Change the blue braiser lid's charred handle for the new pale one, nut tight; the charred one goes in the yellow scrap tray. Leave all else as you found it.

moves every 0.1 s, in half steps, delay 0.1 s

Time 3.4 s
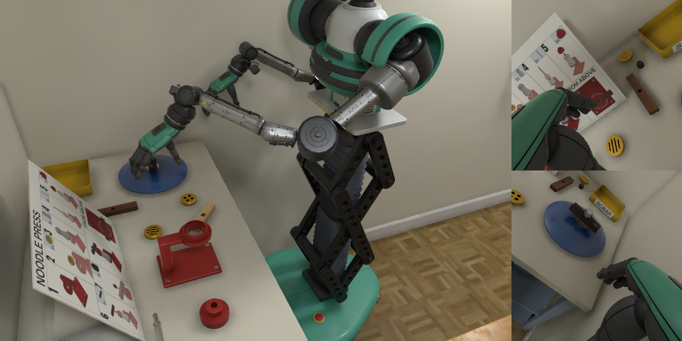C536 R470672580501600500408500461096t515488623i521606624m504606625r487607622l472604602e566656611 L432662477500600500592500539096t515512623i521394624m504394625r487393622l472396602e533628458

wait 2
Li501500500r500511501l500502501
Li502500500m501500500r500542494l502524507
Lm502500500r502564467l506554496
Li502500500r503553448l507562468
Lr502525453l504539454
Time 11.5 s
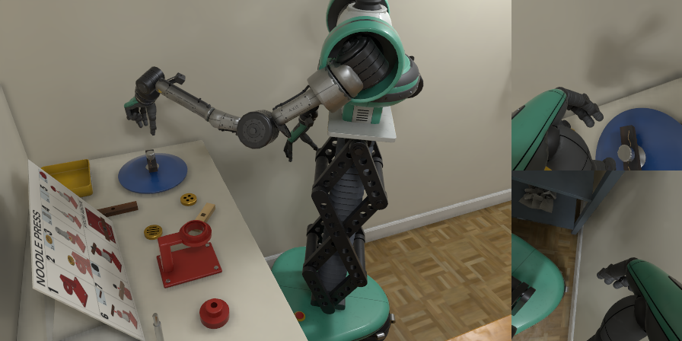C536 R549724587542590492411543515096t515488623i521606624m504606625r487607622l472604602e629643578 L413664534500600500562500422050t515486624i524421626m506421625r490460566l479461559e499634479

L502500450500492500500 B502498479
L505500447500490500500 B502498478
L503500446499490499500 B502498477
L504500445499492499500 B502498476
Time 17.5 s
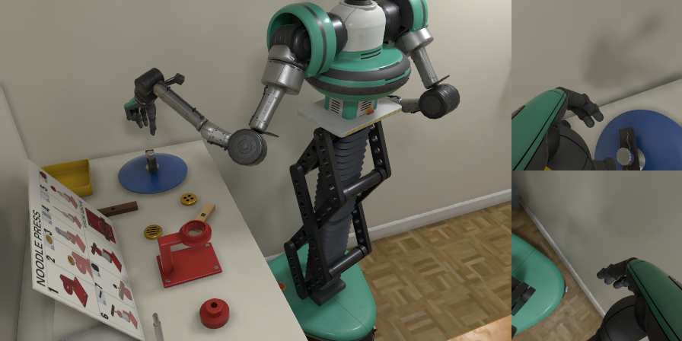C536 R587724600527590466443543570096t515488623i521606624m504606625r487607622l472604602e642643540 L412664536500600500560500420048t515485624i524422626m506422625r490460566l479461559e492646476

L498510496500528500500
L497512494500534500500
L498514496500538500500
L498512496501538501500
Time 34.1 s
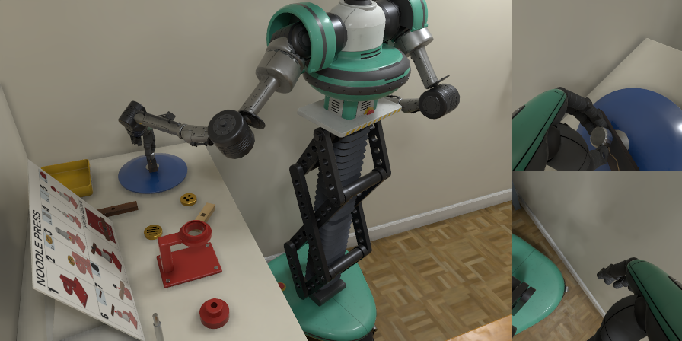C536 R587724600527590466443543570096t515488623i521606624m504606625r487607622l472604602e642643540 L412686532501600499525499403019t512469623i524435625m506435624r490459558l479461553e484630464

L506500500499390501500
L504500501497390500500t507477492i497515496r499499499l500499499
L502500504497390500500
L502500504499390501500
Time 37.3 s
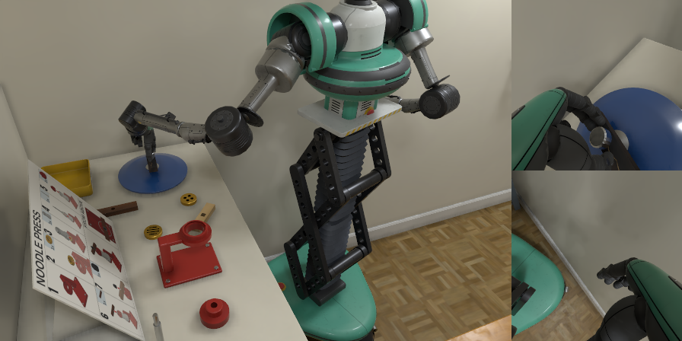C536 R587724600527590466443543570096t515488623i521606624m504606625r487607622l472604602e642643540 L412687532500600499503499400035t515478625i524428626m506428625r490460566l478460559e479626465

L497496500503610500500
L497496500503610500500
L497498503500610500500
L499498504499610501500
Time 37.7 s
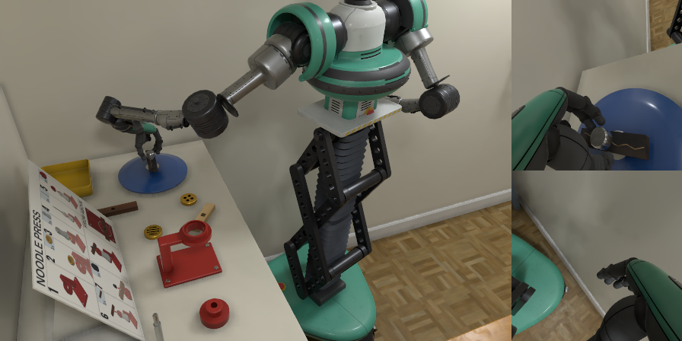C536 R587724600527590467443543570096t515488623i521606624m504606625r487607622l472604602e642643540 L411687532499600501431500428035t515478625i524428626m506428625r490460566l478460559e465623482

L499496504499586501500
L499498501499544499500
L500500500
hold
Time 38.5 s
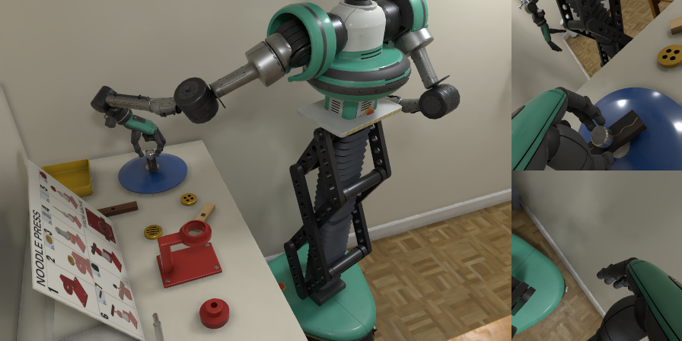C536 R587724600527590466443543570096t515488623i521606624m504606625r487607622l472604602e642643540 L411686532500600500402500478033t515477625i524429626m506429625r490460566l478460559e458623497

Lt500494499i499501499m500506499
L501500496500490500500t500494498i499506498
L498500496500476500500t502483495i498510498m500506497r500500497l501500498
L500500497500450500500t503474491i498514496m499511495
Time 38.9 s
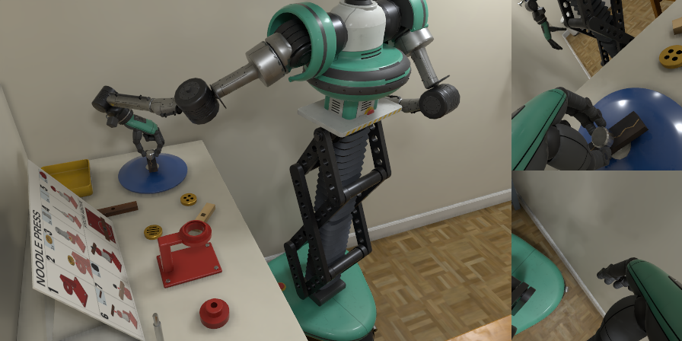C536 R587724600527590466443543570096t515488623i521606624m504606625r487607622l472604602e642643540 L412686533500600500403500475022t514471624i524433625m506436626r490460566l478460559e459623496

L501500496500418500500t505472489i498516495m499514493r500500497l501500497
L503500494499398499500m499513494r500500497
L503500494499390499500r500500497l501500498
L504500496500388500500t508473490r500500497l500500498
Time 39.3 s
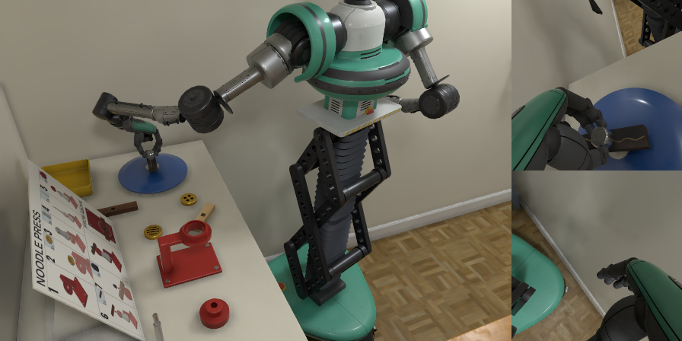C536 R587724600527590466443543570096t515488623i521606624m504606625r487607622l472604602e642643540 L411686532500600499435499424018t512469624i524435625m505437625r490460562l479460556e466623478

L505500494500388500500r500500497l500500498
L505500494499388499500
L504500496499388499500r500499497l500499498
L506500497499388499500
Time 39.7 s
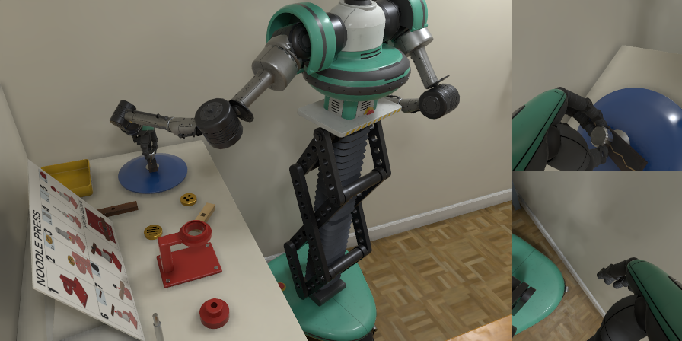C536 R587724600527590466443543570096t515488623i521606624m504606625r487607622l472604602e642643540 L412686532501600499509499400018t512468624i525435625m505437625r490460559l479460554e481623462

L506500500500388500500
L506500500500390500500t509474490i497517495r500499499l500499498
L506500503499390499500
L504500504497390500500
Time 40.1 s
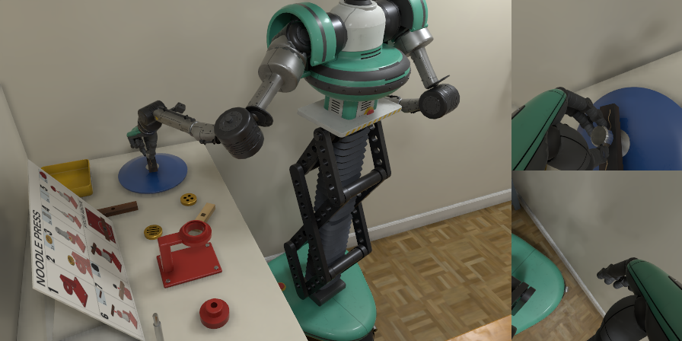C536 R587724600527590466443543570096t515488623i521606624m504606625r487607622l472604602e642643540 L412686532502600500577499436017t514468624i525434626m505437625r490459557l478459552e490628458

L503500506497390500500i496518494r499499499
L502498507499390501500
L500498508497388500500m501510496r499499499
L499498507497388500500
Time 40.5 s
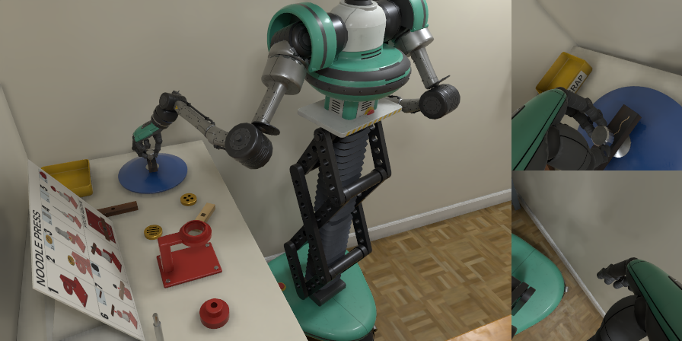C536 R588724599527590467443543570096t515488623i521606624m504606625r487607622l472604602e642643540 L412686532501600500599499510017t515469624i524434626m505438624r490458556l478458551e492643472

L498498509497390500500
L496496507499392501500
L496496507499418501500
L496496504500460500500
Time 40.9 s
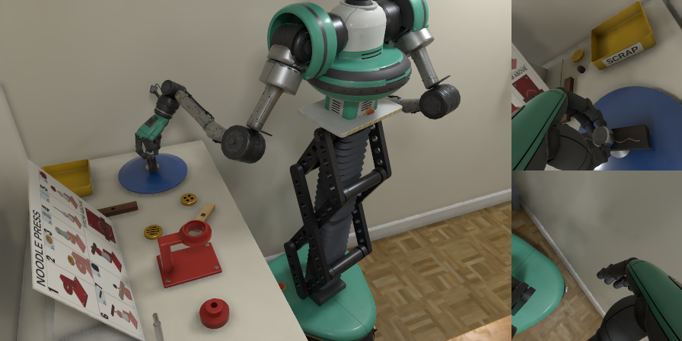C536 R588724600527590467443543570096t515488623i521606624m504606625r487607622l472604602e642643540 L413686532500600500564500577018t514469624i524434626m506438625r489458556l478458551e488651492

L496496504
L496496504500498500500
hold
Lt507474490i497516495m500510496r500499500
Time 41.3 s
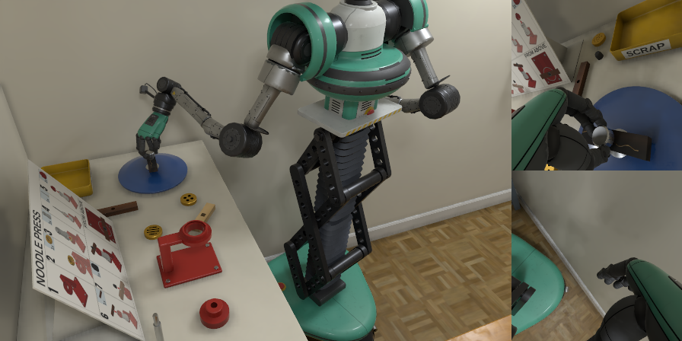C536 R588724599527590467443543570096t515488623i521606624m504606625r487607622l472604602e642643540 L413686532501600500556500583018t514469624i524434626m506438625r489458556l478458551e487651494

L496496504501502501500t503487496i499508498m500505498
L496496504501504501500t500501500i501500500m500500499r500501500
L494498503500514503500i500499500m500499500r500501500
L497498503500526503500t500502500i499498500m500498500
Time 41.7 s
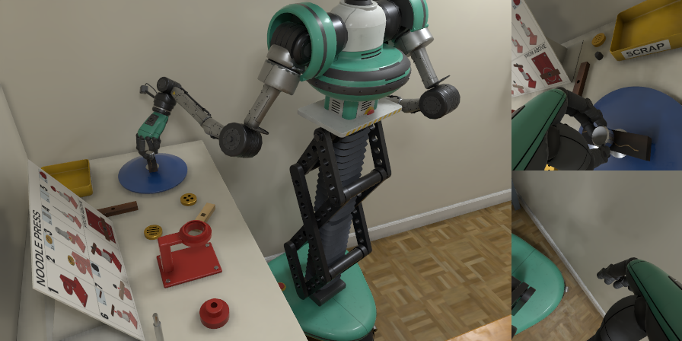C536 R587724600527590466443543570096t515488623i521606624m504606625r487607622l472604602e642643540 L413686532500600500558500582020t514471624i525433626m506437625r490458556l478458551e488651493

L499498501501552501500t501501500i499498500m500498500
L499500501503580500500t501502500i500497500m500498500
L499500499501598499500t501508500i500494500m500493500r500502502l500501501
L500500497501604501500i500496500m500492500r500501506l501502505
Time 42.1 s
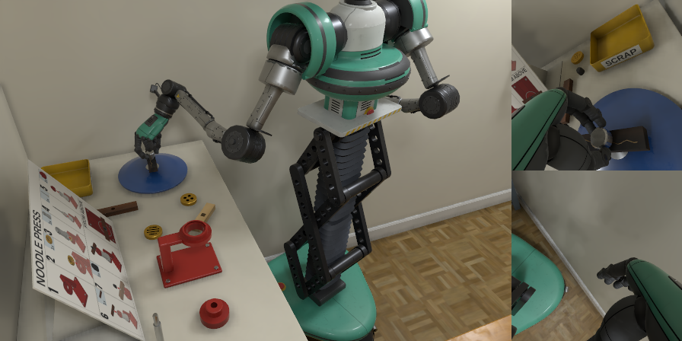C536 R587724600527590466443543570096t515488623i521606624m504606625r487607622l472604602e642643540 L412686533500600500587500549026t514473624i524431626m506433625r490458556l478458551e491647479

L501500499501606501500t501505500m500495500r500500505l500501504
L501500499503606500500t501501500i500501500m500499500r500500504l500501503
L500498497503604500500r500500502l500500502
L498498496503604500500t500499500r500500502
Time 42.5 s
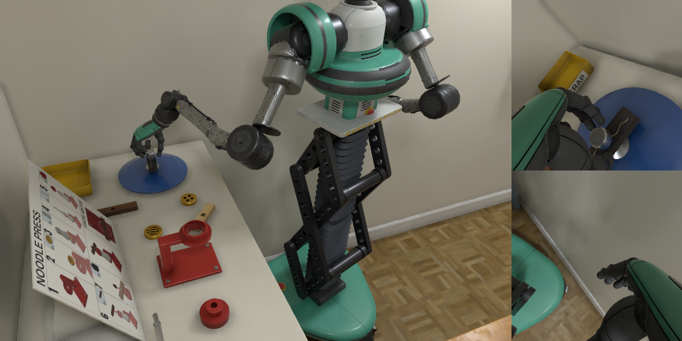C536 R587724600527590466443543570096t515488623i521606624m504606625r487607622l472604602e642643540 L413686533501600500599499484037t515479624i524427626m506427625r490459561l478460555e494638465

L497498497503604500500r500500502l501500502
L496498496503604500500r500500502
L494500497503604500500r500500502l500500502
L494500500504606501500r500500502l500500502
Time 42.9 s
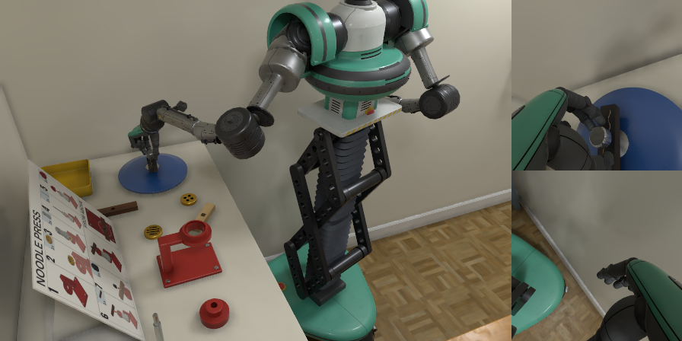C536 R587724600527590466443543570096t515488623i521606624m504606625r487607622l472604602e642643540 L413686532501600499553499415035t515478624i524428626m506428625r490459564l478460557e484621458

L496498502504608501500
L497498503503608500500
L497498503501608499500
L496498502501608499500
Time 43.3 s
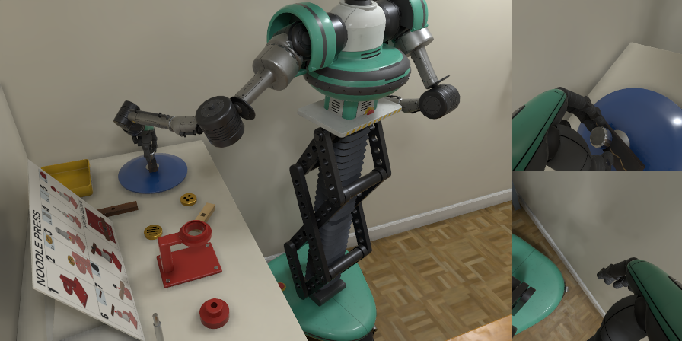C536 R587724600527590466443543570096t515488623i521606624m504606625r487607622l472604602e642643540 L412687532500600500489500401035t515478624i524428626m506428625r490459566l478460559e474620466

L496496502501606501500
L499498504501606501500
L500498503500606500500
L499498504499600499500
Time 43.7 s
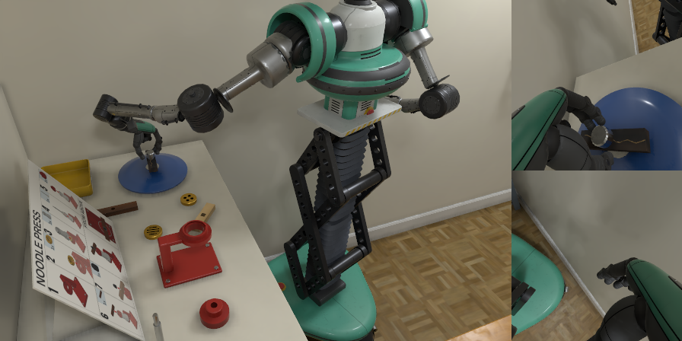C536 R587724600527590467443543570096t515488623i521606624m504606625r487607622l472604602e642643540 L411686532500600501423500436035t515478624i524428626m506428625r490459566l478460559e462621485

L499498504497564500500
hold
hold
hold
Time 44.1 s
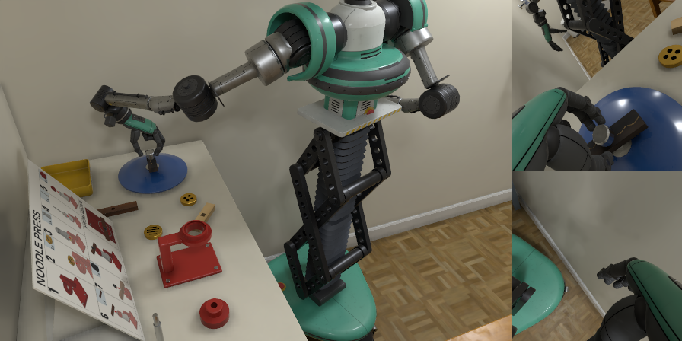C536 R587724600527590466443543570096t515488623i521606624m504606625r487607622l472604602e642643540 L411686533500600500402500478035t515478624i524428626m506428625r490459566l478460559e458621497

L501500499500500500500t500497500i500505500m500503500
Lt500492500i500507500m500509500
L501500499500498500500t500489500i500507499m500511500
L503502497t500498500i499504499m500500499
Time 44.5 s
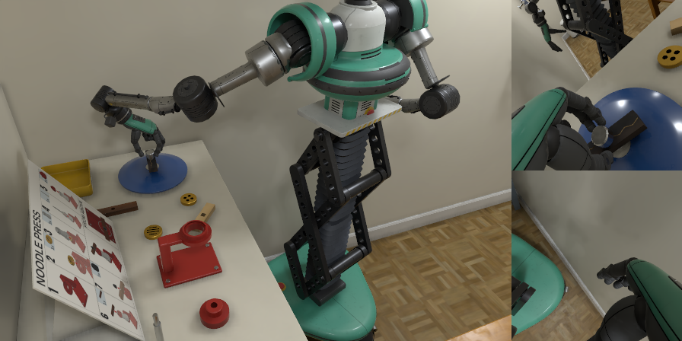C536 R587724600527590466443543570096t515488623i521606624m504606625r487607622l472604602e642643540 L411686533500600500402500478030t515476624i524431626m506431625r490459566l478460559e458622497

L501502496500496500500t501493498i498507498m500501498r500500498l501500499
L501502496500482500500t502483494i498510497m500505496r500500497l501500497
L500500497500464500500t502483494
L503500497500436500500t502489496i499507498m500503499r500500497
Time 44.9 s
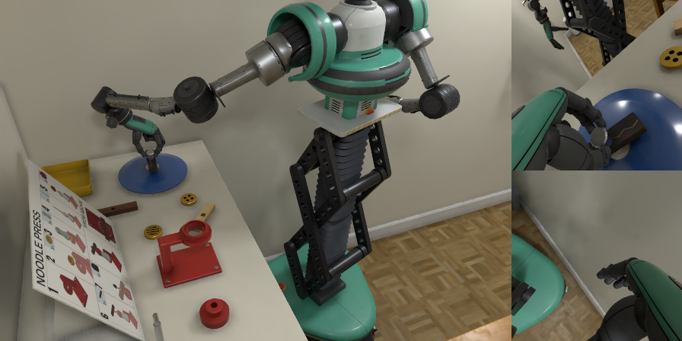C536 R587724600527590466443543570096t515488623i521606624m504606625r487607622l472604602e642643540 L411686532500600500405500469020t514470624i524434625m506434624r490459564l479460557e459622493

L503500497500410500500t503487495i499508497m500505498r500500497l501499498
L503500494500396500500t503484495i499509497m500506498l501499498
L503500494500394500500t504481493i499510497m500507497r500500497l500499498
L503500497499394499500t504479493i498512497m500509497l500500498
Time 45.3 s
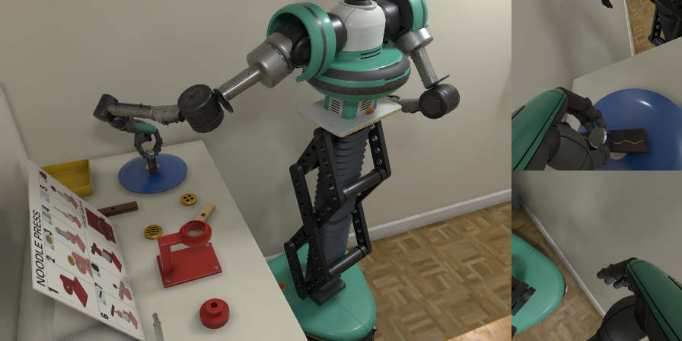C536 R587724600527590466443543570096t515488623i521606624m504606625r487607622l472604602e642643540 L412686532500600500442500419020t514469623i524435625m506434624r490459561l479460555e467619474

L503498497499394499500r500499497l500500498
L501498496500394500500t505477492i497514496m499512496l500499498
L501498496499394501500r500499498l500499498
L501500496499396501500i498515496r500499498
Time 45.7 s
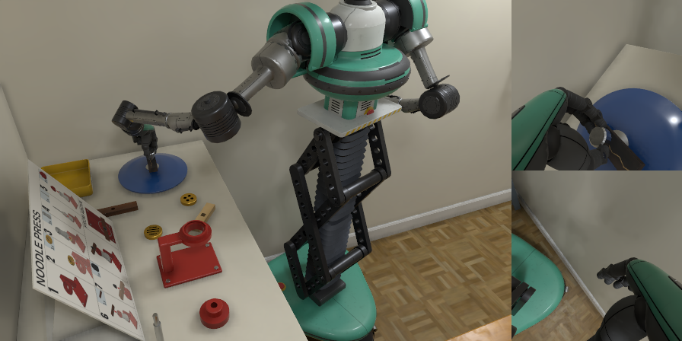C536 R587724600527590466443543570096t515488623i521606624m504606625r487607622l472604602e642643540 L412686532501600499504499400019t514468623i524434625m506434624r490459558l479459553e476617462

L501500496499400501500
L503500497499402501500
L501500499500402500500i497517495r499499499
L500500500500400500500
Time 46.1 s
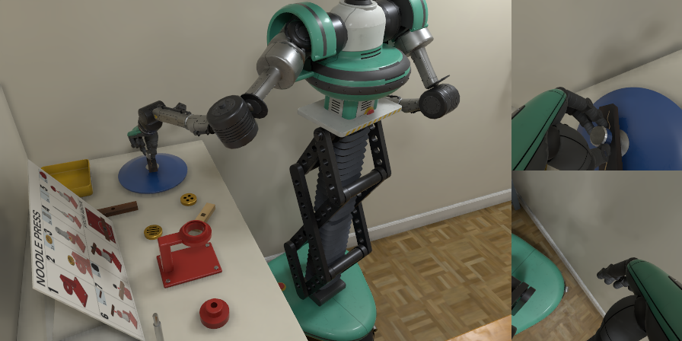C536 R587724600527590466443543570096t515488623i521606624m504606625r487607622l472604602e642643540 L413686532501600500575499434018t516468623i525434626m505435624r490458556l478459551e486619455

L500500500497398500500
L500500500497396500500
L499500501497394500500
L499498501497394500500
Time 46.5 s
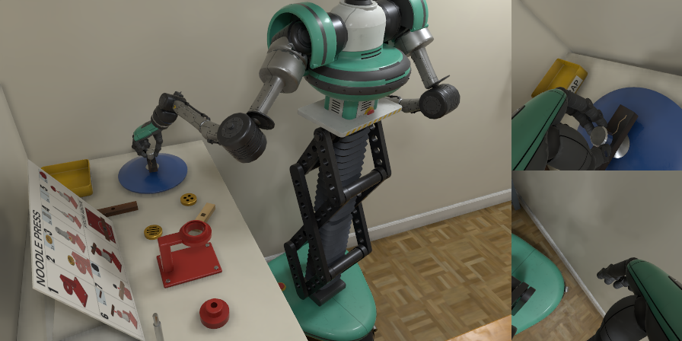C536 R588724600527590466443543570096t515488623i521606624m504606625r487607622l472604602e642643540 L413686532501600501600499492018t516469623i525435626m505436624r489457556l478458551e489631462

L499498501497394500500
L499498501497396500500
L499498501499404499500t501476491i497514495m501509497
L500498500499438499500
